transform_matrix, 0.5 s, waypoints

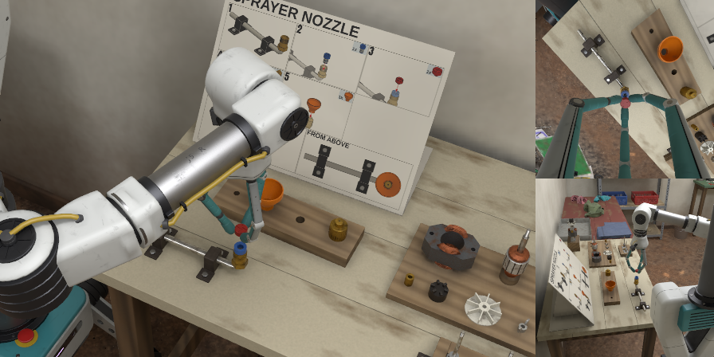R 541 18 123, 1 0 -100, 93 37 1, 15, tips 0 -12 199, 13 7 199, -13 7 199. Camera 890 -743 1123, -26 64 -73, 91 42 5
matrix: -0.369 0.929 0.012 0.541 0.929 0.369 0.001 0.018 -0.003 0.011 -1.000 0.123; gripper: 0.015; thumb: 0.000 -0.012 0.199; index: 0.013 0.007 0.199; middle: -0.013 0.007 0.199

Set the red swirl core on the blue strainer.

matrix: -0.373 0.927 0.024 0.540 0.928 0.373 0.021 0.018 0.011 0.030 -0.999 0.096; gripper: 0.000; thumb: 0.000 -0.004 0.197; index: -0.001 0.000 0.194; middle: 0.000 0.000 0.194
